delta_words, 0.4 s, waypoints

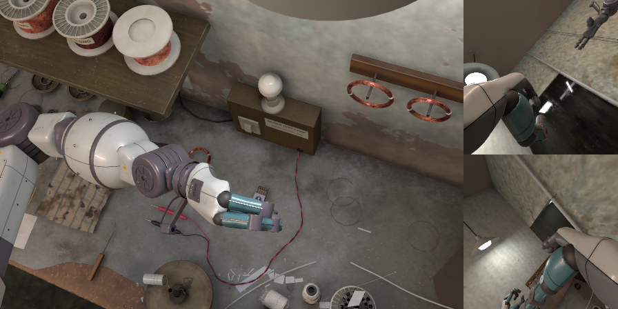R -57 625 -251, -10 17 98, 97 -21 14, 119, tips 21 -14 152, 30 130 154, 6 130 155. L -36 800 199, 95 19 -26, -9 93 35, 13, tips 24 -34 133, 26 -82 135, 8 -54 93. Camera 1417, -13 92 37, 99 14 0

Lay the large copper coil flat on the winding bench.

R down 1 tipaway 0 L right 12 down 21 away 59 tipnear 25 ccw 11 open 1t500500501i500500500m500500500
